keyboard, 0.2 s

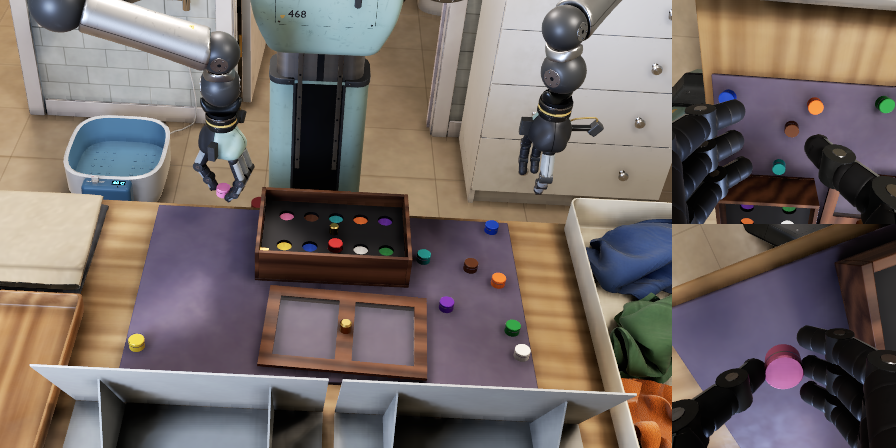R -158 1195 1500, 1 100 0, 96 -1 -27, 23, tips 0 -21 144, 23 18 147, 0 19 147, -23 18 147. L 438 1081 1420, 0 100 1, -2 1 -100, 43, tips 0 24 145, 23 -35 147, 0 -36 146, -23 -30 146. Base. Camera 1314, 4 65 76, 100 -6 0

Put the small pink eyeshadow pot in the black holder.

R> d52 r4 s4 e5 x15 L> d1
